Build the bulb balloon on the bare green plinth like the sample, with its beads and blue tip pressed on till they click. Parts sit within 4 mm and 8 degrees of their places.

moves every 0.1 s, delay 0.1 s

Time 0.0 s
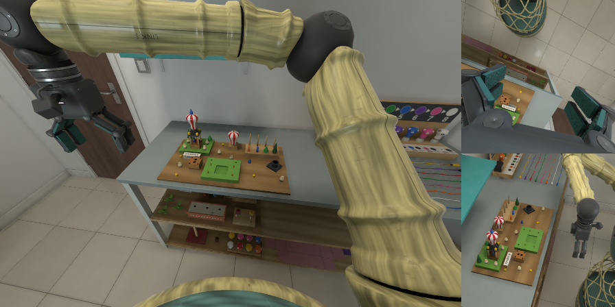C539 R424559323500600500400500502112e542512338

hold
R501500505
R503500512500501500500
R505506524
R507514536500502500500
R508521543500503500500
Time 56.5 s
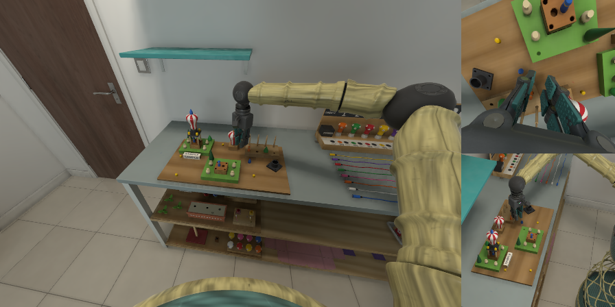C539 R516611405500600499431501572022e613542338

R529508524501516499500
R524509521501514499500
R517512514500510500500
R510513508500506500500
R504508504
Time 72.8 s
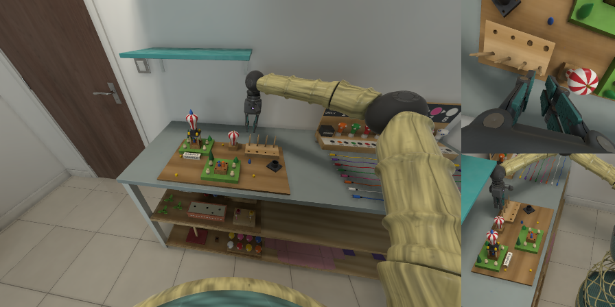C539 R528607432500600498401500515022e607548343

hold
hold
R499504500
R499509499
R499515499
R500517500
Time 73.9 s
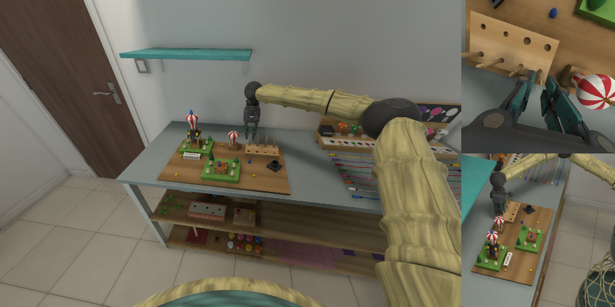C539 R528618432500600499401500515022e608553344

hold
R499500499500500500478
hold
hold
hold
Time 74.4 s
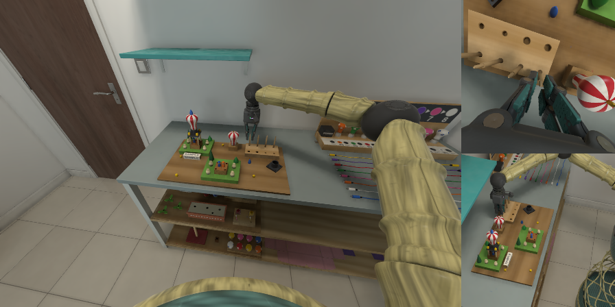C539 R528619432500600499401500515007e609554344

R500498500
R500491500
R498481498
R492471491
R486465483
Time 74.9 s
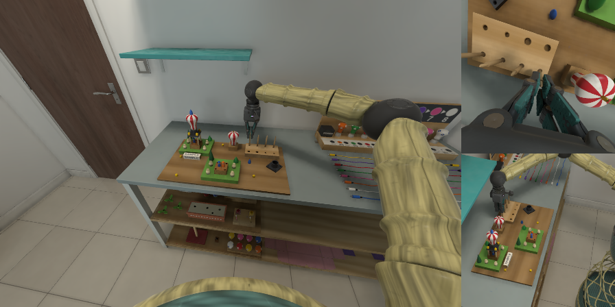C539 R528615432500600499401500515007e608552343

R478468473
R473475466
R470481464
R469484463
R468487461
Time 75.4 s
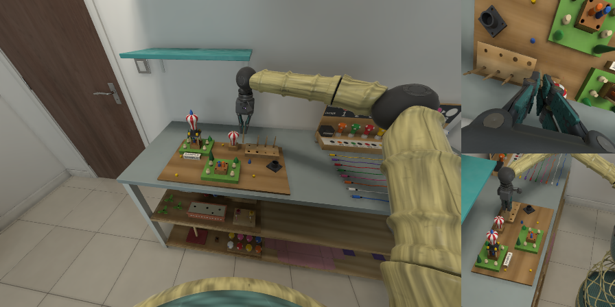C539 R516600417500600500401500515007e608542341

R468488460
R468490460
R467494460
R467499460
R468504461
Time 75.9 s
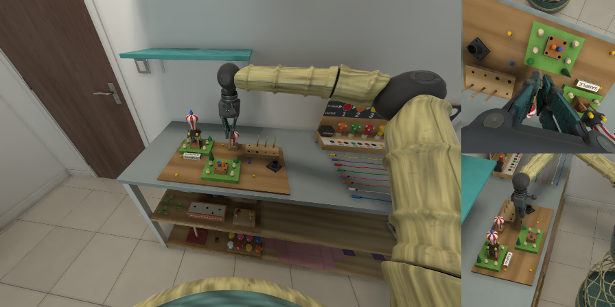C539 R498594395500600499401500515007e604535340

R472513465
R477522471
R486525483
R493522493500500501500
R498514498
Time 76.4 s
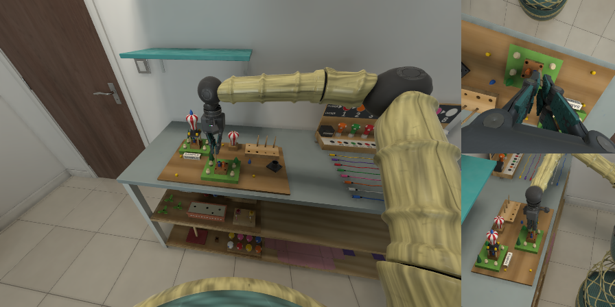C539 R485602379501600499401501515007e598535342

R500506499
R500501500
hold
hold
hold
R500500500
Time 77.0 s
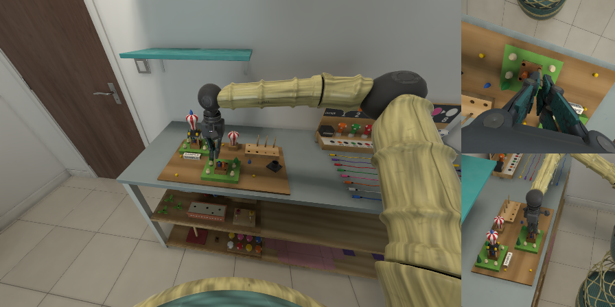C539 R484606378500600499401500515007e598537343

R500502500
R501504499e501505501
R501505499e501507502
R500505500e500503501
R500505500e499502501
R500505499
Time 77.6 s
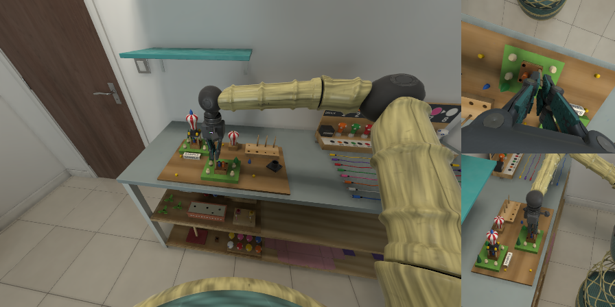C539 R485608378500600499401500515007e598538343

R500505500
R500505500
R499505500
R499505500
R500504499
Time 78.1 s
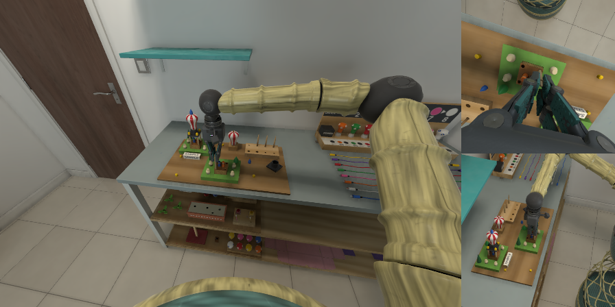C539 R485611378500600499401500515007e599539344

R500504499
R500505500
R500505500
R500505500
R500505500
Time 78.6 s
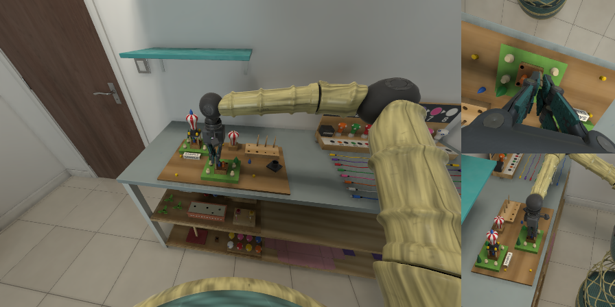C539 R485613378500600499401500515007e599541344

hold
hold
R499501500
R499500499500500500510
hold
R500500500
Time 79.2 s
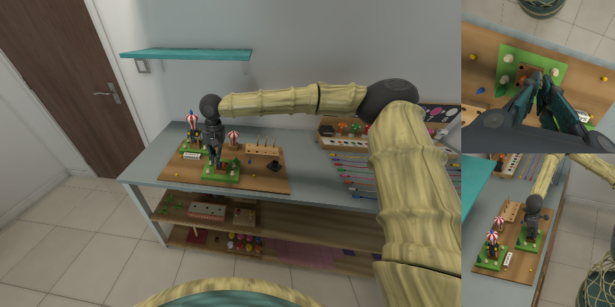C539 R485614378500600499401500515010e598541344

hold
R500498500
R500491500
R501481501
R507472506
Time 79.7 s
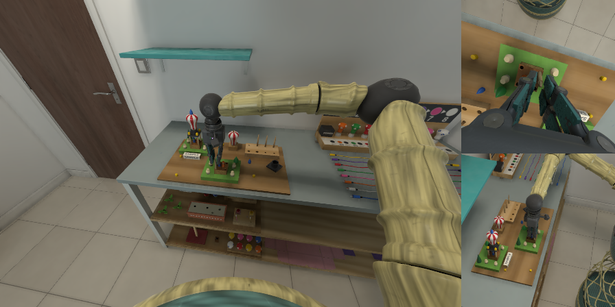C539 R485613378500600499401500515017e599540344

R514469514
R525478525
R533489532500500499505
R537496536
R538497536500500500500
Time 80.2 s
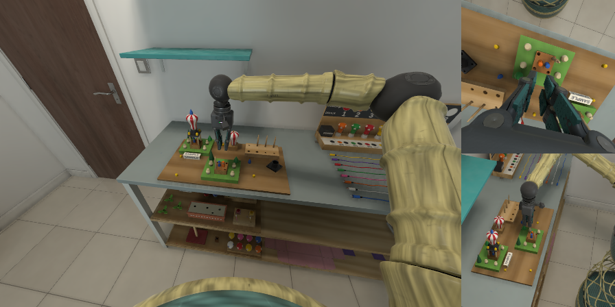C539 R495601388500600499401500515021e605537340

R538499536
R537500536
R536501536
R536502536
R537503535
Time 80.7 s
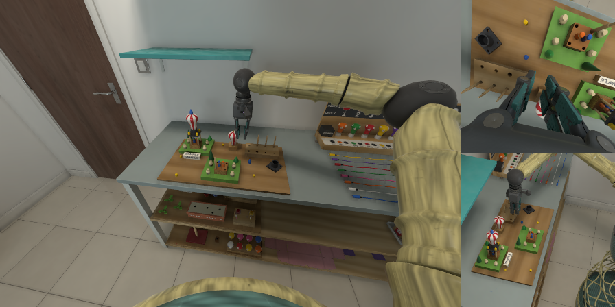C539 R516600408499600499401500515022e613541338

R537504535
R535506534
R531508531
R522511522
R513512513
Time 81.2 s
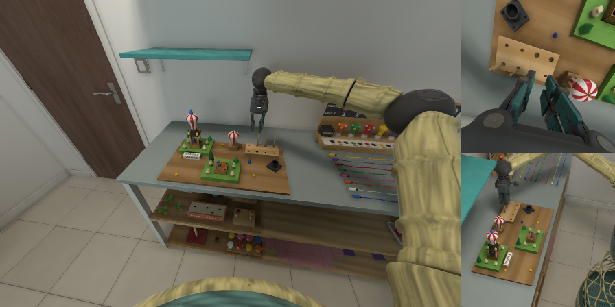C539 R536603427499600498401499515022e616546338

R505509506
R500505502
hold
R499500499
hold
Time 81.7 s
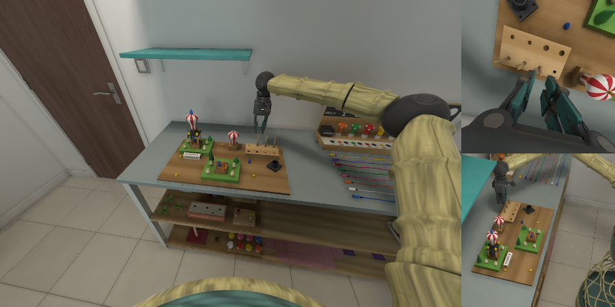C539 R539607430500600499401500515022e616548339

hold
R499504500
R499509500e501508502
R499514499
R500517500
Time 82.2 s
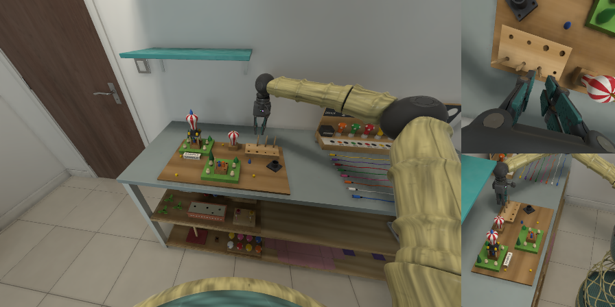C539 R539610430500600499401500515022e616550339

R500518500
R499517499
R499512499
R500507500
hold
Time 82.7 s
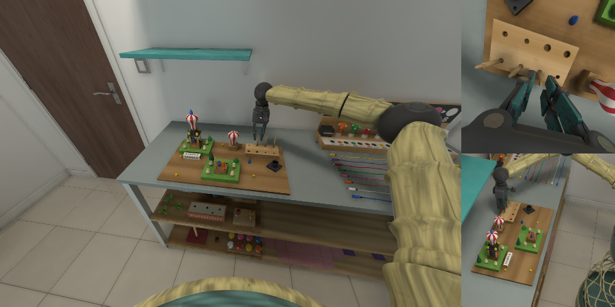C539 R539618430500600499401500515022e617554340

hold
R499499500500500500478
hold
hold
R500500499
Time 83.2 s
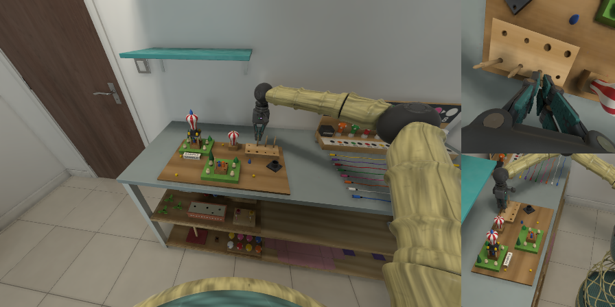C539 R539619430500600499401500515007e617554340

R500499499
R500492500
R499483499
R493474492
R487470484
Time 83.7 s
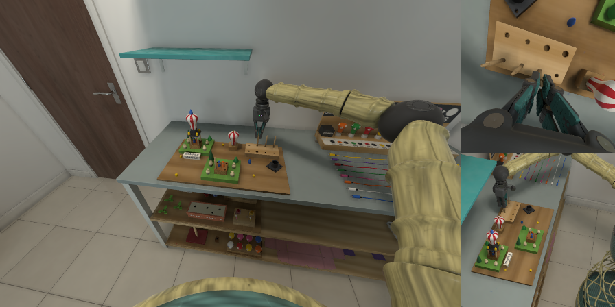C539 R539614430500600499401500515007e617552339

R479475475
R473483467
R470490464
R469492463
R469494463
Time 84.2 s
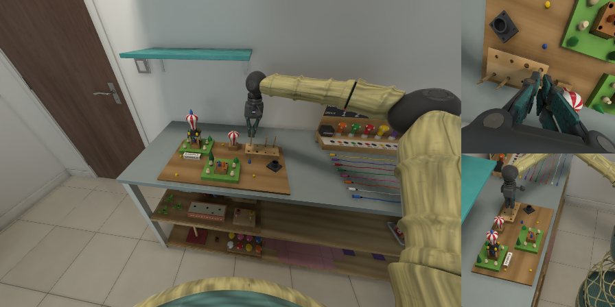C539 R526604414500600500401500515007e617545337

R469495462
R469496463
R469497463
R468499462e491496503
R469500463
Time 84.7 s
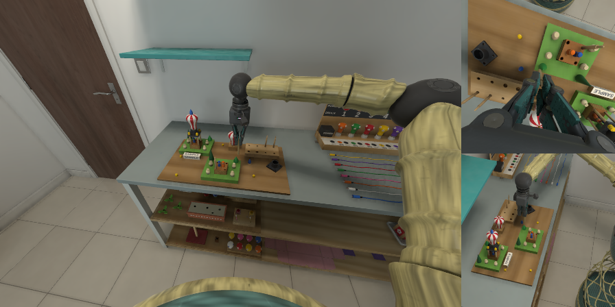C539 R509601393500600500401500515007e614539336

R471502465
R474504468
R481508477
R489510487
R495509494
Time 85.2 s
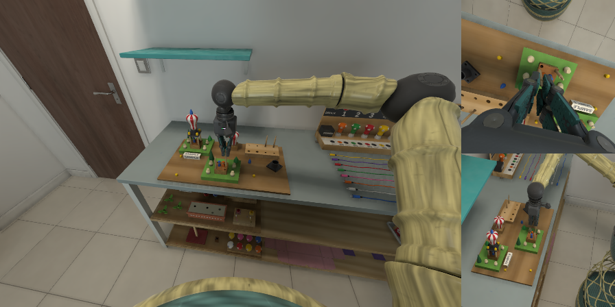C539 R496604378500600499401500515007e609537339

hold
R499501500
hold
hold
hold
hold
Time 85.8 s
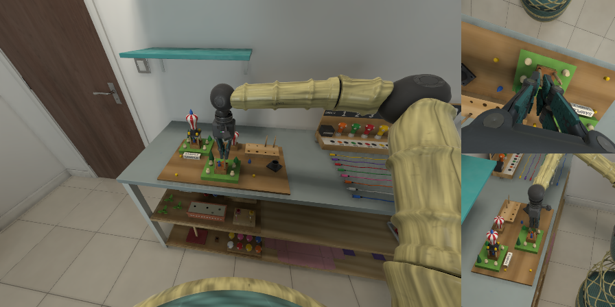C539 R495606377500600499401500515007e608538339

R500502499
R500504499
R500505499
R500505499
R500505500
R500505500
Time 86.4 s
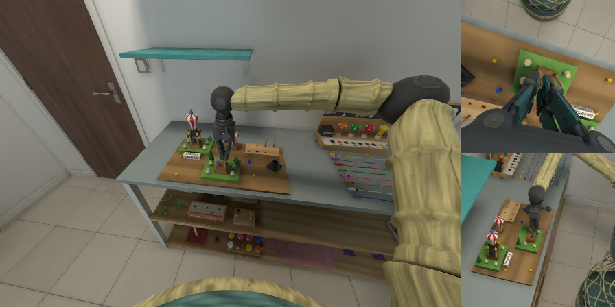C539 R495608376500600499401500515007e608538339

R500505500
R500505500
R500505499
R500505499
R500505500
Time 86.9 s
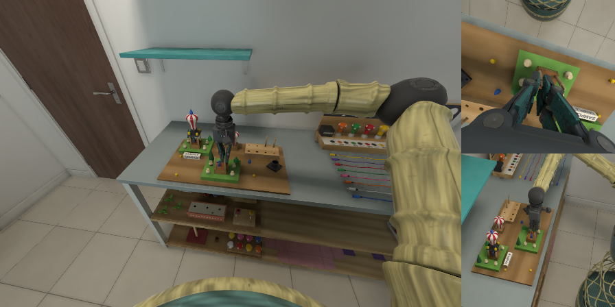C539 R495611376500600499401500515007e608540340

R499505500
R499505500
R500505500
R500505499
R500504499
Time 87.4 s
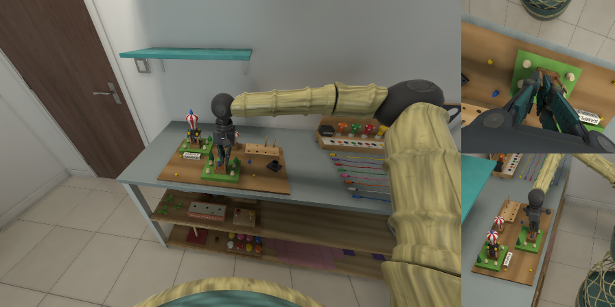C539 R495613376500600499401500515007e608541340

R500503500
hold
hold
R499501500
R499500500500500500510
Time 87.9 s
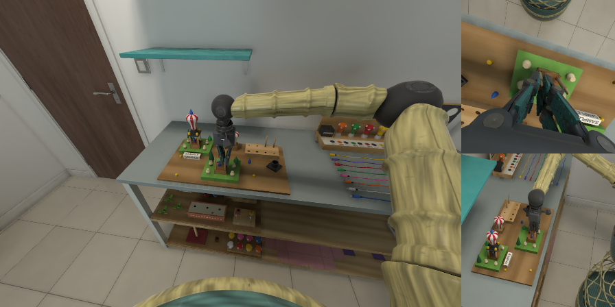C539 R495614376500600499401500515007e608541340

hold
hold
hold
R500498500
R500490500
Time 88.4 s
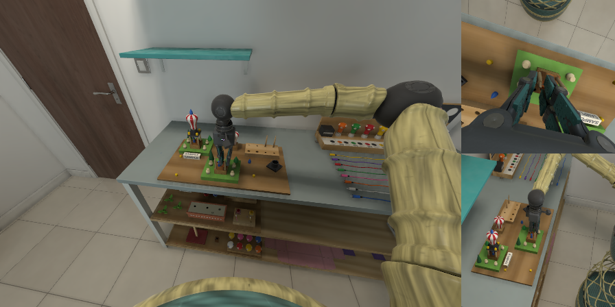C539 R495614376500600499401500515017e608541340

R501481501
R507472506
R515470514
R526478525
R534489532500500500505
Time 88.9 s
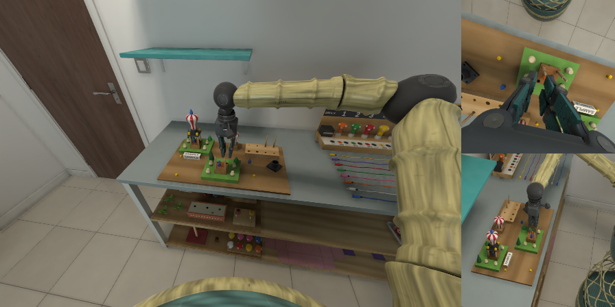C539 R498603379500600499401500515017e610537338

R538496536
R538498536
R537498536e514510496
R537499536501500499500
R538501536
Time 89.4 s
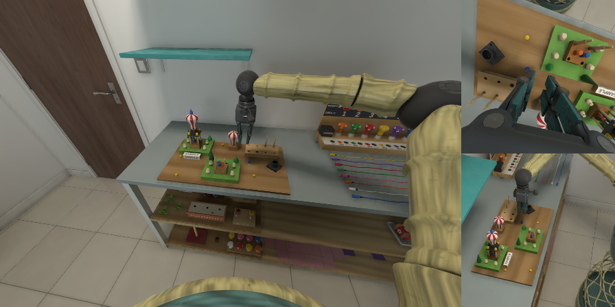C539 R518600398499600498401499515022e619541334

R538502535
R537503535
R536504536
R535506534
R532508531
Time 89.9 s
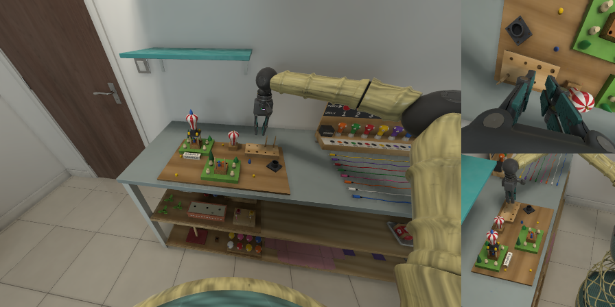C539 R539601418499600499401500515022e623545333

R524511522
R513513513
R505509506
R501504502
hold
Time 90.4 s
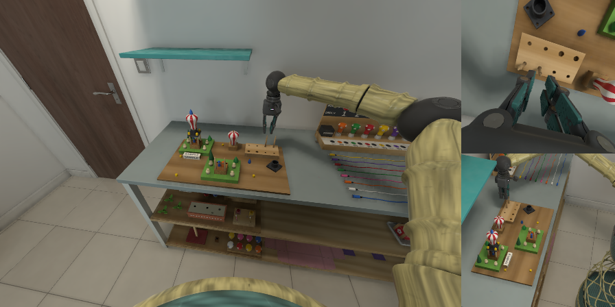C539 R551607428500600499401500515022e624549334

hold
hold
R499505500
R498510500
R499514500
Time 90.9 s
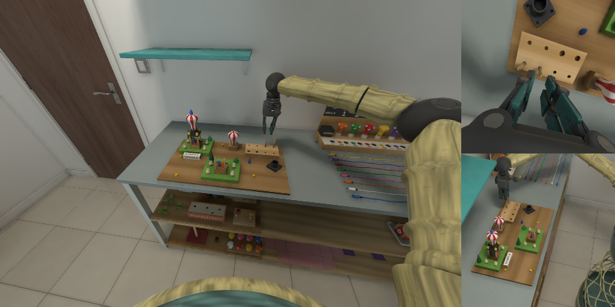C539 R550609429500600499401500515022e624549334

R500516499
R500517499
R499517500
R499513500
R499508499
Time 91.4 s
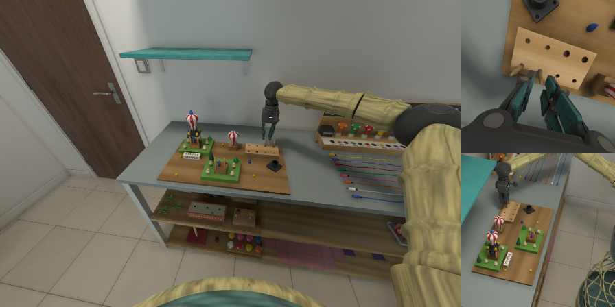C539 R550618429500600499401500515022e624553335

hold
hold
R500499500500500500478
hold
hold
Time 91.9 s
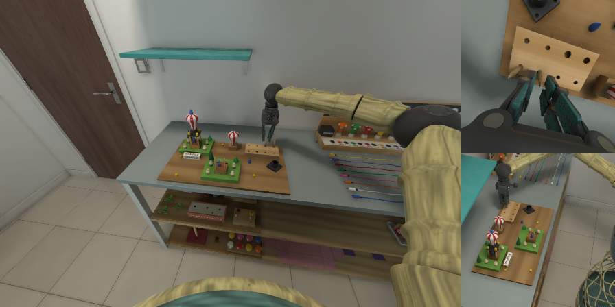C539 R550619428500600499401500515012e625554335

hold
R499498500
R499491500
R498482499
R489474493
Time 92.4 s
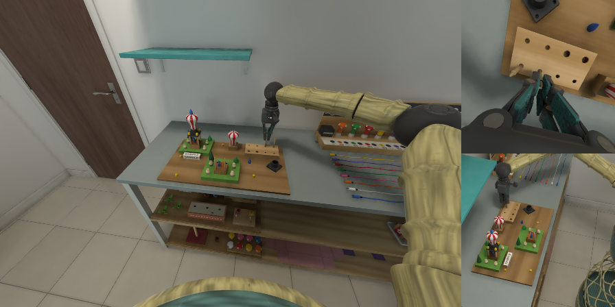C539 R550616428500600499401500515007e624553335

R479470486e495488500
R468475480
R460485475
R457491474
R456492473
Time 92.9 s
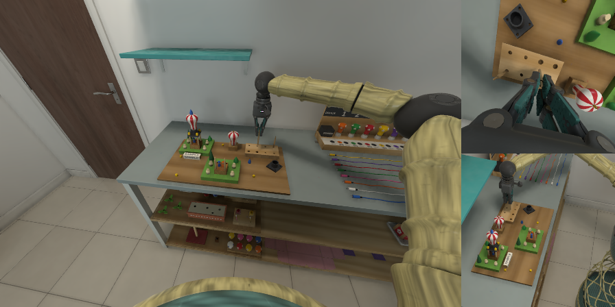C539 R535605419500600500401500515007e621547335

R456493472
R456495472
R457497473
R457498473
R457498473
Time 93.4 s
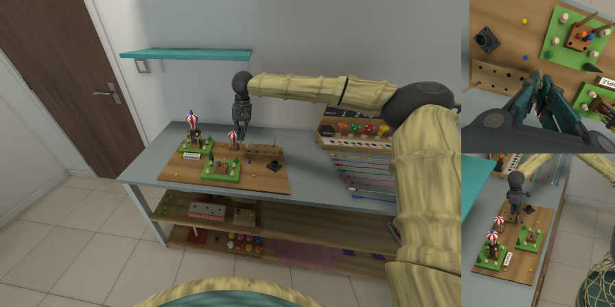C539 R511602404500600500401500515007e612541338

R457499473
R458502474
R462505476e478500509
R473508483
R483510490
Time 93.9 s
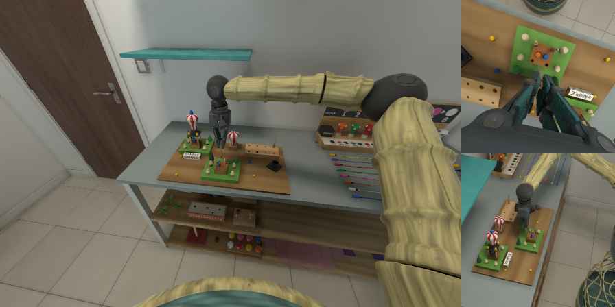C539 R489603390501600499401501515007e600538343

R493508495
R498505498
hold
hold
hold
R500501500
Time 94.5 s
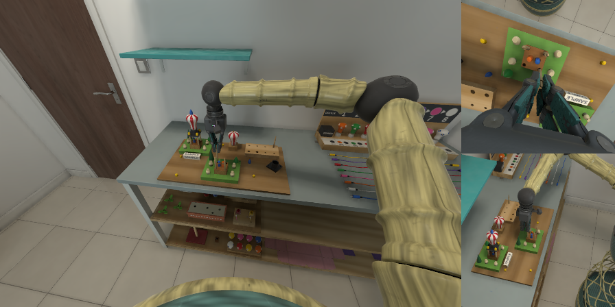C539 R486606388500600499401500515007e597539344

R500503499
R500504499
R500505499
R500505500
R500505500
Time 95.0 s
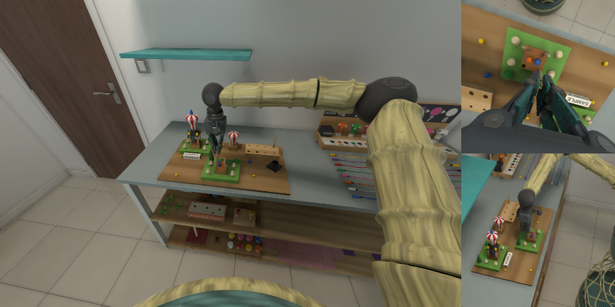C539 R486608388500600499401500515007e597540345

R499505500
R499505499
R500505499
R500505500
R500505500
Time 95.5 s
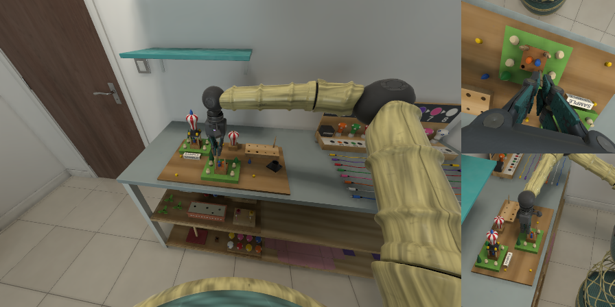C539 R486611388500600499401500515007e597541345

R500505500
R500505499
R500504499
R500504500
R500506500
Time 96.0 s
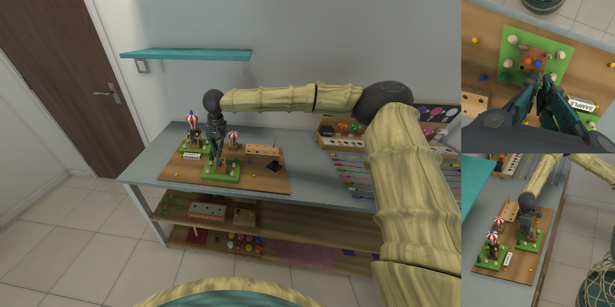C539 R486613388500600499401500515007e597543345

R500505500
hold
hold
hold
R500500500
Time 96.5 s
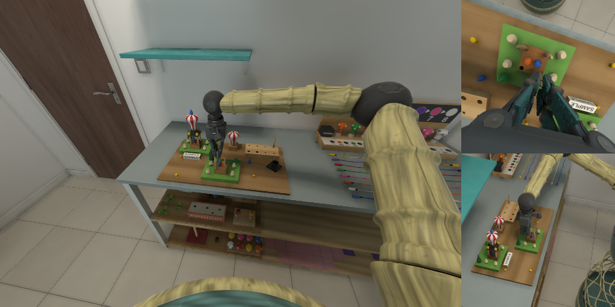C539 R486615388500600499401500515007e597543346

hold
hold
hold
R500500500500500500510
hold
hold
